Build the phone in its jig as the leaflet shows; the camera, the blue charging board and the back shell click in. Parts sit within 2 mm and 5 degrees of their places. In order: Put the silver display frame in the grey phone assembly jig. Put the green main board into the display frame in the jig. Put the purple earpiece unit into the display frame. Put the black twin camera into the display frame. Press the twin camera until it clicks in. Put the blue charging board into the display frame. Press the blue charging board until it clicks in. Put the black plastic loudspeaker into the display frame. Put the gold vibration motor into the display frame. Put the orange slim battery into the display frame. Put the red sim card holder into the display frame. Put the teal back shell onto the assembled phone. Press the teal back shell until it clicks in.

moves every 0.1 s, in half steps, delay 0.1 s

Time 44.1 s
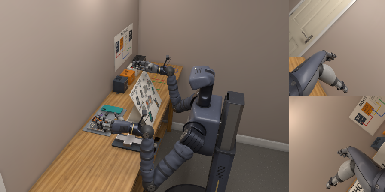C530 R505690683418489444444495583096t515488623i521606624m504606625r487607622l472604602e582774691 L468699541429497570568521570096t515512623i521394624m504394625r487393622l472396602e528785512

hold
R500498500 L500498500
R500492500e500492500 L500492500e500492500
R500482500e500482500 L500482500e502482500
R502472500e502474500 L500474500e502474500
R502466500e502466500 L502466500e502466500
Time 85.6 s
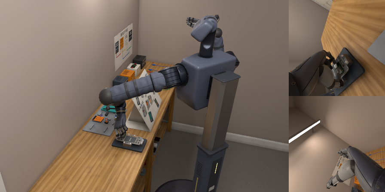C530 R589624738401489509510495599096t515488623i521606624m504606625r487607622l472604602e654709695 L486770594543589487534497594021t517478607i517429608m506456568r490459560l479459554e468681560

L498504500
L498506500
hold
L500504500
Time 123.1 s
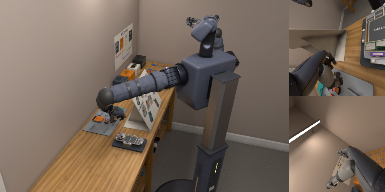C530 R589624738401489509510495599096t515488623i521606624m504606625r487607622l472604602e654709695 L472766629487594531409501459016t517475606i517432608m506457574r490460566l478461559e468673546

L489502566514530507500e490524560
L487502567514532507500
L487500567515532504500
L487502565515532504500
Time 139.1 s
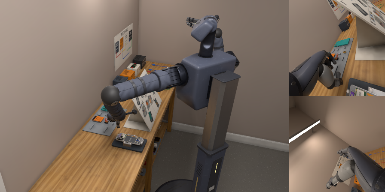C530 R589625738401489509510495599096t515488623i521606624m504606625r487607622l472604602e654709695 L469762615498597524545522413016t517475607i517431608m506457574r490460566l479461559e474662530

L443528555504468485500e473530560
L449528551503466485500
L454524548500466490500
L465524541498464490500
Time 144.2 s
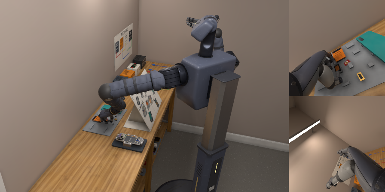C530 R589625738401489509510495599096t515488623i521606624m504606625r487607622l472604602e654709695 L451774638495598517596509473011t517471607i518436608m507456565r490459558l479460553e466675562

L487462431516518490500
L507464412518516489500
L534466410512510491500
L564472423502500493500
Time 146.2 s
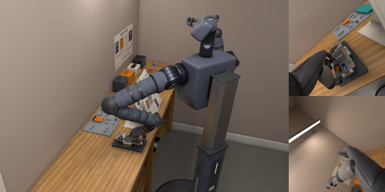C530 R589625738401489509510495599096t515488623i521606624m504606625r487607622l472604602e654709695 L507770579497600501596503472011t517471607i518436608m507456565r490459558l478459552e474681539

hold
hold
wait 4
L500506498512500497500
L499514496521500495500e508488473
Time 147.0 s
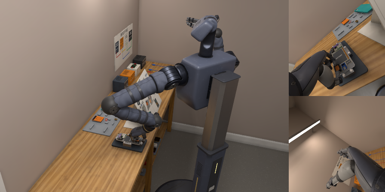C530 R589625738401489509510495599096t515488623i521606624m504606625r487607622l472604602e654709695 L507770579498600502596503472011t517471607i518436608m507456565r490459558l478459552e474680538

L499514496517500496500e508492475
L500510498t500498499i500504498r500499499e505500488
L500504500502500500500t500499500i500501500r500499500
Lt500501500i500499500r500501500
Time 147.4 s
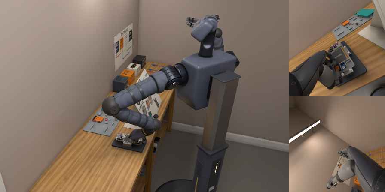C530 R589625738401489509510495599096t515488623i521606624m504606625r487607622l472604602e654709694 L507773579500599512596503473011t518471607i518436608m507456565r490458558l478459552e475680535

Lt500502500i500498500r500501500
Lt500504500i500496500
Lm500501504r500500502l500501502
Lt500502500m500500506r500502503l500501504
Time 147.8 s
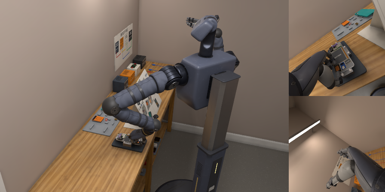C530 R589625738401489509510495599096t515488623i521606624m504606625r487607622l472604602e654709695 L507773579500599512596503473015t518474607i518433608m507456565r490459558l478459552e475680535

Lm500501507r500501506l500501503
Lm500500505
Lm500500504l501500502
Lr500500502
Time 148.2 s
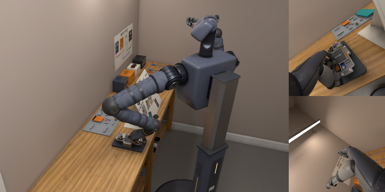C530 R589625738401489509510495599096t515488623i521606624m504606625r487607622l472604602e654709695 L507773579500599512596503473016t518475607i518432608m507457572r490460563l478460556e475680535

Lr500500502
Ll500500502
L500496500
L498480500
L494464501500504500500l500500501
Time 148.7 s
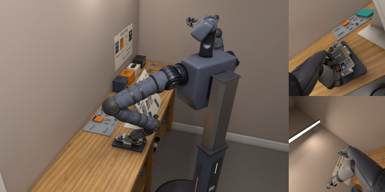C530 R589625738401489509510495599096t515488623i521606624m504606625r487607622l472604602e654709695 L507771579500599512596503472016t518475607i518432608m507456574r490460566l478460559e475678534

L480462509501516506500
L461470518502526510500t500499500i500501500
L454478523503532512500t500496499i500504499
L455482525503534514500t500498500i500502500
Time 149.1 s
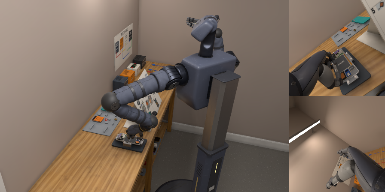C530 R589625738401489509510495599096t515488623i521606624m504606625r487607622l472604602e654709694 L500764582497599513590509457015t518474607i518433608m507456574r490460566l478460559e475668528

L456486531502534516500t500495498i501504498m500500499
L459486535502534516500t499500500i500499500m499500500
L465486541502532516500
L471486548502532516500t500502501m500500501
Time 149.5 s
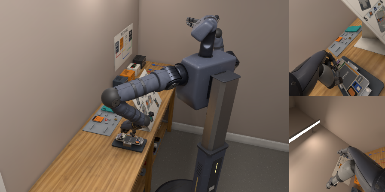C530 R589625738401489509510495599096t515488623i521606624m504606625r487607622l472604602e654709694 L491761590489598516575519436012t517472606i518434607m506456574r490460566l478460559e476661526

L474486562502532518500
L478488571502532518500
L480492581501532514500
L479498585501534512500
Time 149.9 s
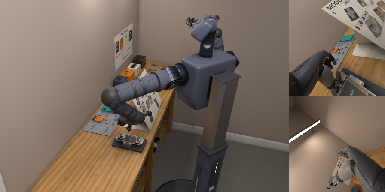C530 R589625738401489509510495599096t515488623i521606624m504606625r487607622l472604602e654709695 L486759605482596521555528421013t517473606i518433608m506456574r490460566l478460559e475663528

L476504586498536509500
L472510579497536505500
L466516572496536501500
L463520567494536499500
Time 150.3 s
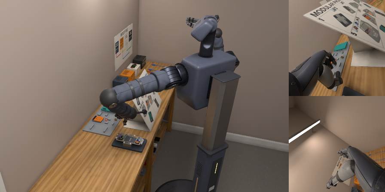C530 R589625738401489509510495599096t515488623i521606624m504606625r487607622l472604602e654709695 L480761622483596524530528409013t517473606i518433608m506456574r490460566l478460559e473667533

L462520563491536498500e483512541
L463520558491534498500
L466520556491534498500
L472522554489534498500
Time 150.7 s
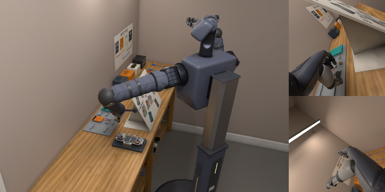C530 R589625738401489509510495599096t515488623i521606624m504606625r487607622l472604602e654709694 L472766635491597520506521402013t517473606i518433608m506456574r490460566l478460559e469670543

L474518554485534499500
L477516551484532500500
L481518548482530502500
L488522542480528503500
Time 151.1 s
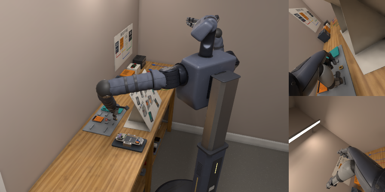C530 R589625738401489509510495599096t515488623i521606624m504606625r487607622l472604602e654709694 L467770646494599511482510402013t517473606i518433608m506456574r490460566l478460559e464667563

L492522529486518501500
L497524513492508502500
L500518500
hold
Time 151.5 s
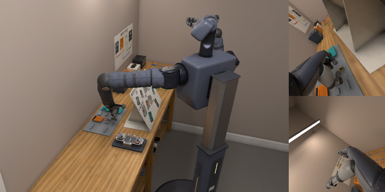C530 R589625738401489509510495599096t515488623i521606624m504606625r487607622l472604602e654709694 L466775650494600504473502404013t517473606i518433608m506456574r490460566l478460559e464666575

hold
hold
hold
hold
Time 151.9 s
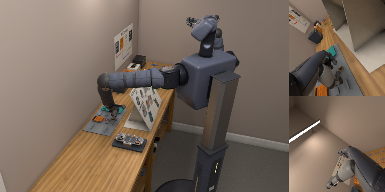C530 R589625738401489509510495599096t515488623i521606624m504606625r487607622l472604602e654709694 L466775650494600504473503404013t517473606i518433608m506456574r490460566l478460559e464666574

hold
hold
hold
L502508500
L502518500500502500500
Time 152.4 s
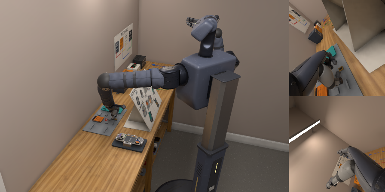C530 R589625738401489509510495599096t515488623i521606624m504606625r487607622l472604602e654709694 L466775649494600504473503404013t517473606i518433608m506456574r490460566l478460559e464667574

L502520500
L500518500500502498500
L500514500
L502510501
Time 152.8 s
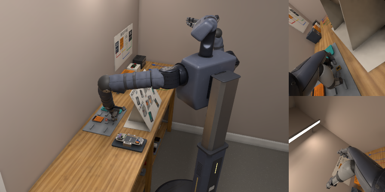C530 R589625738401489509510495599096t515488623i521606624m504606625r487607622l472604602e654709694 L466779649495600504472502404013t517473606i518433608m506456574r490460566l478460559e464671575

hold
L500500500
Lt500496500i500504500
Lt500495500i500505500
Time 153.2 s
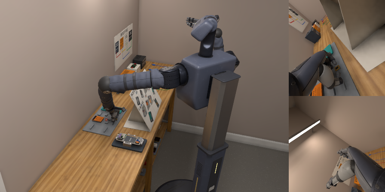C530 R589625738401489509510495599096t515488623i521606624m504606625r487607622l472604602e654709694 L467780649495600504472502404013t517472606i518434608m506456574r490460566l478460559e465671575

L500500500
Li501505500
Li501505500
Lt500499500i501505500
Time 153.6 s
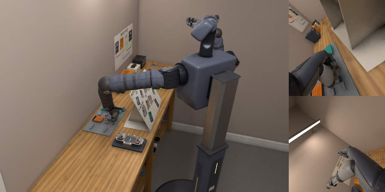C530 R589625738401489509510495599096t515488623i521606624m504606625r487607622l472604602e654709694 L467780649495600504472503404005t517468606i518440608m506456574r490460566l478460559e465671575

Lt500498500i500505500
Lt500497500i500505500
Lt500500499i500501499
Lt501497498i501503498m500500498r500499499l501500499
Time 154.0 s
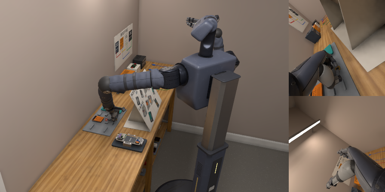C530 R589625738401489509510495599096t515488623i521606624m504606625r487607622l472604602e654709694 L467780649495600504472503404003t517467607i518443609m506456574r490460566l478460559e465671575

Li501503497m500500497r500500497l501500497
Lt501495498i501504498
Lt500496498m500500497r500500497
Lm500500497r500500497l500500498
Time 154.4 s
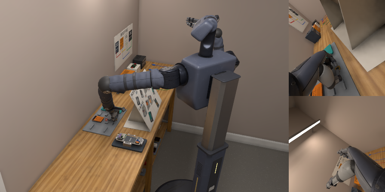C530 R589625738401489509510495599096t515488623i521606624m504606625r487607622l472604602e654709694 L467780649495600504472503404003t518467607i519443608m507456571r490460563l479460556e465671575

Lm500500497l500500498
Lm500500497r500500497l500499498
L500496500
L500492500m500500497r500499498l500499498
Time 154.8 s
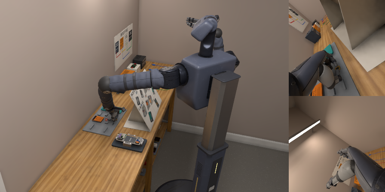C530 R589625738401489509510495599096t515488623i521606624m504606625r487607622l472604602e654709694 L467779649495600504472503404003t518467607i519443608m507456568r490460560l479460554e464671575

L500488500
L500482498
L502470493502498501500m500499498r500499499
L504460483504494501500
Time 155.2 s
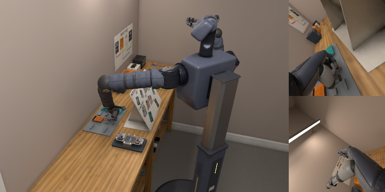C530 R589625738401489509510495599096t515488623i521606624m504606625r487607622l472604602e654709694 L467775649494600505472503404003t518467607i519443608m507456565r490459558l478459553e464667573

L511458460509484502500
L517460442513474503500
L524466437515470504500
R501498498 L525472441514466505500
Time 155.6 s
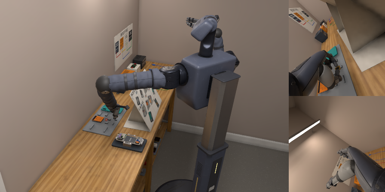C530 R589625738401489509510495599096t515488623i521606624m504606625r487607622l472604602e654709694 L470767639491599512488511401003t518467607i519443608m507455564r490459558l478459553e465664555

L524478447510464506500e520502421
L524482455508464506500e516498447
L526486461508464506500
L526488463505464505500
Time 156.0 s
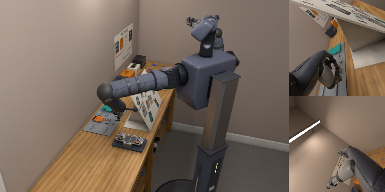C530 R589625738401489509510495599096t515488623i521606624m504606625r487607622l472604602e654709694 L475763629482597515514518403003t518467607i519443608m507455564r490459558l478459553e469665542

L526490465505464505500
L527492467505462505500
L527492469505462505500
L528494471503464505500
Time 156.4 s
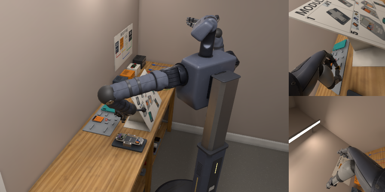C530 R589625738401489509510495599096t515488623i521606624m504606625r487607622l472604602e654709694 L480760621475596513540523411003t518467607i519443608m507455564r490459558l478459553e470667540

L528494473503464505500
L530494472505462503500
L530496472504462501500
L530500472501464498500e497534538
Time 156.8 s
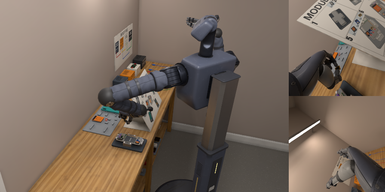C530 R589625738401489509510495599096t515488623i521606624m504606625r487607622l472604602e654709694 L487759615470595509562526426003t518467607i519443608m507455564r490459558l478459553e469674545

L534504469500464492500
L537506466499464486500
L541512457496466483500
L544516450498468482500
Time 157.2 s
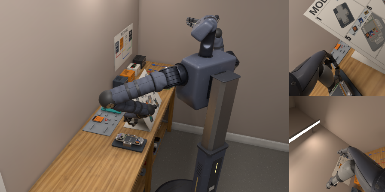C530 R589625738401489509510495599096t515488623i521606624m504606625r487607622l472604602e654709695 L495761607478598501581519445003t518467607i519443608m507455564r490459558l478459553e469680550

L546520442498468482500
L547522439498468482500e509524502
L544524442496472484500e507522502
L535524450497476486500
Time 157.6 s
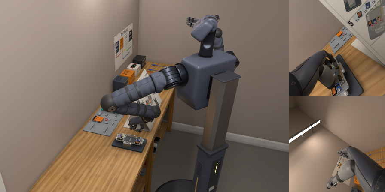C530 R589625738401489509510495599096t515488623i521606624m504606625r487607622l472604602e654709695 L505765594491599496593508464003t518467607i519443608m507455564r490459558l478459553e471685550

L523526468498484492500
L512526483497492497500
L504516493
hold
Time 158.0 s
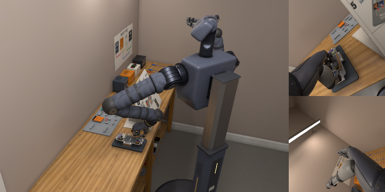C530 R589625738401489509510495599096t515488623i521606624m504606625r487607622l472604602e654709695 L509770589495600494596503472003t518467607i519443608m507455564r490459558l478459553e473689550

L500500502500500500500
hold
hold
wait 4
L498504500500496500500
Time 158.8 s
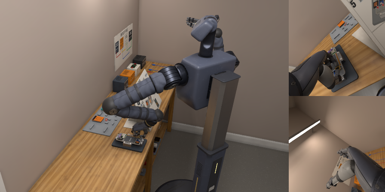C530 R589625738401489509510495599096t515488623i521606624m504606625r487607622l472604602e654709695 L509770590495600494596503472003t518467607i519443608m507455564r490459558l478459553e473689550

L496510501500492500500
L496512501
L498510500t500498499i500504498r500499499
Lt500499499i500501499r500499500
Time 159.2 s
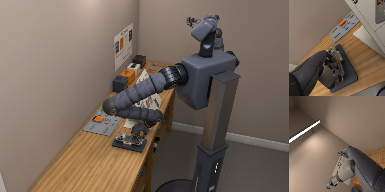C530 R589625738401489509510495599096t515488623i521606624m504606625r487607622l472604602e654709695 L508772590495600494597503475003t518467607i519443608m507455564r490459558l478459553e473690551

Lt500501500i500499500r500501500
Lt500502500i500498500r500501500
L500500500500498500500t500504500i500496500
Lt500503500i500495500m500501503r500500502l500500502
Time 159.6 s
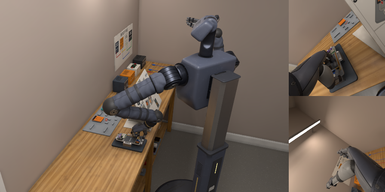C530 R589625738401489509510495599096t515488623i521606624m504606625r487607622l472604602e654709695 L508773590495600494597503476006t518469607i519441608m507455564r490459558l478459553e473690551

Lt500501500i499496500m500501505r500500504l500500503
Lm500500506r500501503l500501503
Lt500499500m500500506r500500502l500500503
Lm500500505r500500502
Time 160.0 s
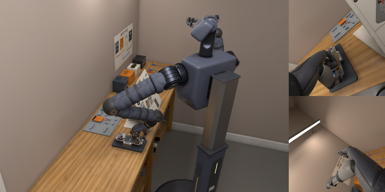C530 R589625738401489509510495599096t515488623i521606624m504606625r487607622l472604602e654709695 L508773590495600494597503476009t518470607i518437608m507456570r490460561l478460556e473690551

Lr500500502l500500502
Lr500500502
Lm500500501r500500502
L500496500r500500502l501500501
L499480502500502500500r500500502
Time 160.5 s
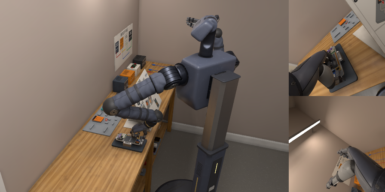C530 R589625738401489509510495599096t515488623i521606624m504606625r487607622l472604602e654709695 L508773590495600494597503476008t518469607i518437608m507456573r490459564l478460558e473690551

L493462506501504504500r500500502
L477458522499512513500l500501501e489480507
L460466540496520519500
L453476551495526522500
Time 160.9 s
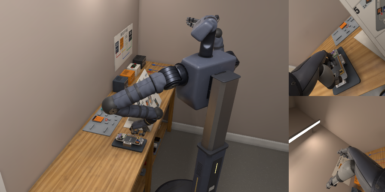C530 R590624738401489509510495599096t515488623i521606624m504606625r487607622l472604602e654709695 L504765593489599494595509470008t518469607i518437608m507456574r490460566l479460559e471686551

L450480549495530524500
L452484547495532524500
L457486543497532521500
L462486538496532517500e492476502
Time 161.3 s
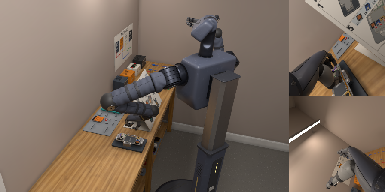C530 R589625738401489509510495599096t515488623i521606624m504606625r487607622l472604602e654709695 L493761604471596495583522450008t518469607i518437608m507456574r490460566l478461559e470683553

L465488535496534515500
L465490535497536515500e499476478
L465490533497536513500e502476467
L464492529497536513500
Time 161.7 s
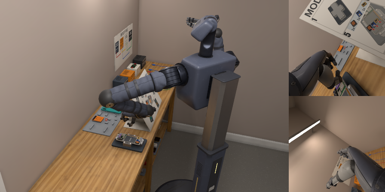C530 R589625738401489509510495599096t515488623i521606624m504606625r487607622l472604602e654709695 L485759612460592501565529430008t518469607i518437608m507456574r490460566l478461559e469677549

L462494530497536511500
L455496534495536512500
L445498538495536512500
L434504543495536512500
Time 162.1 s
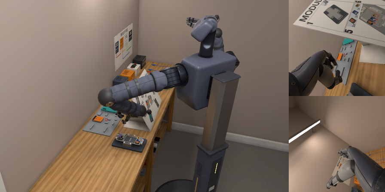C530 R589625738401489509510495599096t515488623i521606624m504606625r487607622l472604602e654709695 L476757619453588509541531414008t518469607i518437608m507456574r490460566l478461559e469671544

L425508547493534512500
L418512551491534513500e493486514
L414516554489534513500
L419518555484532512500
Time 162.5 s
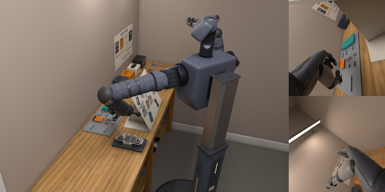C530 R589624738401489509510495599096t515488623i521606624m504606625r487607622l472604602e654709695 L459759630448584516515528405008t518469607i518437608m507456574r490460566l478461559e468668546

L428520552482532511500
L440518549481532509500
L449520545480530509500
L457522543479530507500
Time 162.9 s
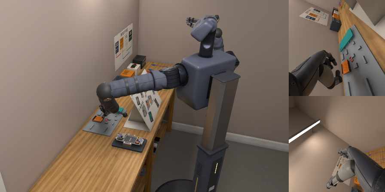C530 R589625738401489509510495599096t515488623i521606624m504606625r487607622l472604602e654709695 L444764641445582518490515402008t518469607i518437608m507456574r490460566l478461559e465669555

L464522539479528507500
L478526528484520504500
L489524515492510502500
L499518502
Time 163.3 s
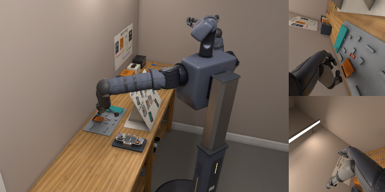C530 R589625738401489509510495599096t515488623i521606624m504606625r487607622l472604602e654709695 L437769648445582516472501404008t518469607i518437608m507456574r490460566l478461559e465671564

hold
hold
hold
hold
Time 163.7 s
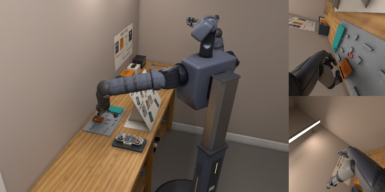C530 R589624738401489509510495599096t515488623i521606624m504606625r487607622l472604602e654709695 L437770648445582517472501404008t518469607i518437608m507456574r490460566l478461559e465672564

Lt500503504i499496505
Lt500514514i497483515
Lt502531518i497468517
Lt499535513i499464509
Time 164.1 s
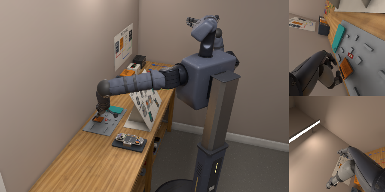C530 R589625738401489509510495599096t515488623i521606624m504606625r487607622l472604602e654709695 L437770648445582517472501404021t518477615i515426619m507456574r490460566l478461559e465672564

Lt499529504
Lt496516498i501489498
hold
hold
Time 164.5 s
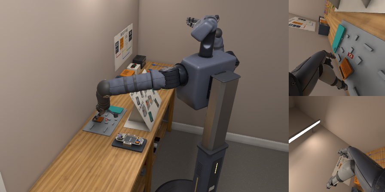C530 R589625738401489509510495599096t515488623i521606624m504606625r487607622l472604602e654709695 L437770648445582516472501404070t516511624i515395624m507456574r490460566l478461559e465672564

hold
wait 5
L500504500500502500500t500493501i500503501
L500508498t500484501i500511501
L498510499i500511501e502508501
